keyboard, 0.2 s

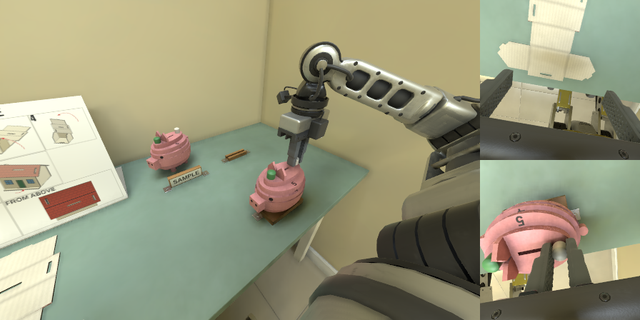R 139 230 333, 0 100 0, 80 0 60, 17. L -334 126 21, 0 100 0, 82 0 57, 110. Base. Head -35 35. Camera 368, 0 57 82, 100 0 0

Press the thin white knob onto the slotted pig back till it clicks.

R> r2 x17
